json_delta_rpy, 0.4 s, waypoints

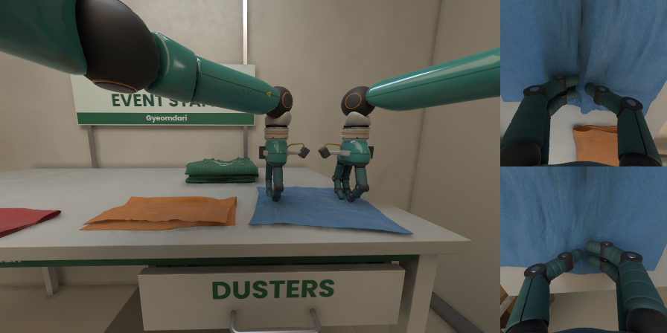R 604 -256 815, 2 0 -100, 100 1 2, 4, tips 0 -10 140, 12 11 143, -12 12 143. L 603 -65 815, 1 0 -100, -100 -1 -1, 4, tips 0 9 140, 12 -12 143, -12 -12 143. Base. Head 0 9. Camera 187 0 959, 99 0 -15, 0 -100 0

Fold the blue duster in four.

{"right": {"position": {"x": 0.1, "y": 0.0, "z": 0.2}, "rotation": {"roll": 0.0, "pitch": -0.1, "yaw": 0.0}, "grip": 0.27, "thumb": {"thumb_x": 0.0, "thumb_y": -16.7, "thumb_z": 5.9}, "index": {"index_x": 0.0, "index_y": 12.4, "index_z": 3.3}, "middle": {"middle_x": 0.0, "middle_y": 12.4, "middle_z": 3.3}}, "left": {"position": {"x": 0.1, "y": -0.2, "z": 0.2}, "grip": 0.26, "thumb": {"thumb_x": 0.0, "thumb_y": 16.0, "thumb_z": 5.7}, "index": {"index_x": 0.0, "index_y": -11.6, "index_z": 3.8}, "middle": {"middle_x": 0.0, "middle_y": -12.7, "middle_z": 3.6}}, "base": {"forward": 0.0, "left": -0.1, "turn_left": 0.0}, "head": {"pan": -0.1, "tilt": 0.0}}
